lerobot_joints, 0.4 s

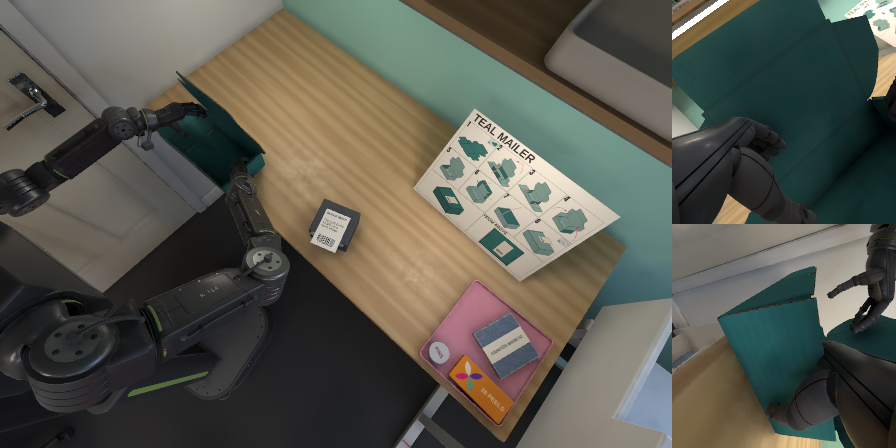R joints 52 22 -92 75 16 -17 5, 558 19 823, 58 1 -81, 16 98 13, 11, tips 12 27 105, 18 52 105, 4 51 105, -10 50 102, -23 52 92. L joints 11 32 -17 96 45 -34 -7, 574 205 918, 39 -25 -89, -84 31 -45, 70, tips 13 2 105, 18 -81 105, 3 -81 105, -11 -81 102, -23 -79 90. Torso joints 813. Base. Camera 273 -484 1736, 29 18 -94, 53 -85 1
{"right_j1.pos": 51.7, "right_j2.pos": 21.9, "right_j3.pos": -91.6, "right_j4.pos": 75.3, "right_j5.pos": 15.5, "right_j6.pos": -17.0, "right_j7.pos": 4.9, "right_grip.pos": 14, "right_thumb_x.pos": 12.4, "right_thumb_y.pos": 27.5, "right_thumb_z.pos": 104.7, "right_index_x.pos": 17.7, "right_index_y.pos": 52.0, "right_index_z.pos": 105.0, "right_middle_x.pos": 3.5, "right_middle_y.pos": 50.8, "right_middle_z.pos": 105.1, "right_ring_x.pos": -10.4, "right_ring_y.pos": 50.0, "right_ring_z.pos": 102.2, "right_little_x.pos": -23.2, "right_little_y.pos": 51.5, "right_little_z.pos": 91.6, "left_j1.pos": 11.1, "left_j2.pos": 31.8, "left_j3.pos": -17.2, "left_j4.pos": 96.5, "left_j5.pos": 45.2, "left_j6.pos": -34.0, "left_j7.pos": -7.1, "left_grip.pos": 87, "left_thumb_x.pos": 12.6, "left_thumb_y.pos": 2.1, "left_thumb_z.pos": 104.6, "left_index_x.pos": 17.8, "left_index_y.pos": -80.9, "left_index_z.pos": 105.3, "left_middle_x.pos": 3.5, "left_middle_y.pos": -80.7, "left_middle_z.pos": 105.3, "left_ring_x.pos": -10.5, "left_ring_y.pos": -81.3, "left_ring_z.pos": 102.1, "left_little_x.pos": -23.1, "left_little_y.pos": -79.0, "left_little_z.pos": 90.2, "t1.pos": 813.0, "forward.pos": 0.0, "left.pos": 0.0, "turn_left.pos": 0.0}

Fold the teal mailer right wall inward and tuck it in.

{"right_j1.pos": 49.4, "right_j2.pos": 21.1, "right_j3.pos": -89.7, "right_j4.pos": 73.0, "right_j5.pos": 12.0, "right_j6.pos": -15.6, "right_j7.pos": 4.4, "right_grip.pos": 12, "right_thumb_x.pos": 12.6, "right_thumb_y.pos": 28.8, "right_thumb_z.pos": 104.5, "right_index_x.pos": 17.6, "right_index_y.pos": 52.0, "right_index_z.pos": 105.0, "right_middle_x.pos": 3.5, "right_middle_y.pos": 50.7, "right_middle_z.pos": 105.1, "right_ring_x.pos": -10.4, "right_ring_y.pos": 49.6, "right_ring_z.pos": 102.0, "right_little_x.pos": -23.2, "right_little_y.pos": 51.3, "right_little_z.pos": 91.6, "left_j1.pos": 12.2, "left_j2.pos": 26.6, "left_j3.pos": -15.2, "left_j4.pos": 93.1, "left_j5.pos": 38.1, "left_j6.pos": -31.0, "left_j7.pos": -4.3, "left_grip.pos": 87, "left_thumb_x.pos": 12.6, "left_thumb_y.pos": 2.1, "left_thumb_z.pos": 104.9, "left_index_x.pos": 17.8, "left_index_y.pos": -80.8, "left_index_z.pos": 104.7, "left_middle_x.pos": 3.5, "left_middle_y.pos": -80.5, "left_middle_z.pos": 105.1, "left_ring_x.pos": -10.5, "left_ring_y.pos": -81.7, "left_ring_z.pos": 102.1, "left_little_x.pos": -23.7, "left_little_y.pos": -81.6, "left_little_z.pos": 88.7, "t1.pos": 812.2, "forward.pos": 0.0, "left.pos": 0.0, "turn_left.pos": 0.0}
